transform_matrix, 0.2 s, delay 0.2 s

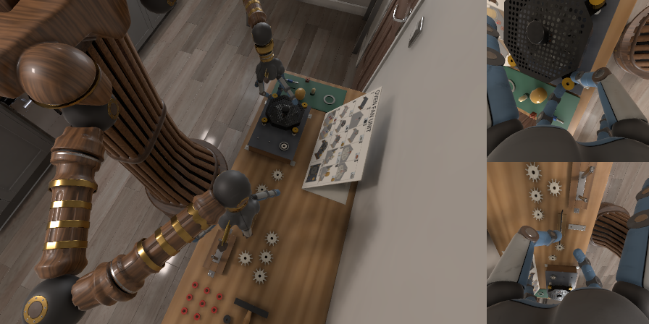R 494 -380 1136, 0 0 -100, -67 75 0, 40, tips 0 -30 179, 144 0 159, 0 30 179, -146 0 157. L 525 244 979, 32 -26 -91, -63 -77 0, 19, tips 0 21 178, 141 0 162, 1 -18 178, -140 0 163. Base. Camera 564 -538 1938, -10 39 -91, 98 22 -2
right matrix: -0.746 -0.666 -0.001 0.494 -0.666 0.746 0.002 -0.380 -0.001 0.002 -1.000 1.136; gripper: 0.040; thumb: 0.000 -0.030 0.179; index: 0.144 0.000 0.159; middle: 0.000 0.030 0.179; ring: -0.146 0.000 0.157
left matrix: 0.706 -0.633 0.317 0.525 -0.577 -0.774 -0.261 0.244 0.411 0.001 -0.912 0.979; gripper: 0.019; thumb: 0.000 0.021 0.178; index: 0.141 0.000 0.162; middle: 0.001 -0.018 0.178; ring: -0.140 0.000 0.163
base: 0.000 0.000 0.000

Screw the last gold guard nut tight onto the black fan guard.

right index: 0.147 0.000 0.157
left matrix: 0.581 -0.771 0.260 0.525 -0.703 -0.636 -0.317 0.244 0.410 0.001 -0.912 0.979; gripper: 0.003; thumb: 0.000 0.001 0.167; index: 0.128 0.000 0.170; middle: 0.000 0.010 0.160; ring: -0.127 0.000 0.172
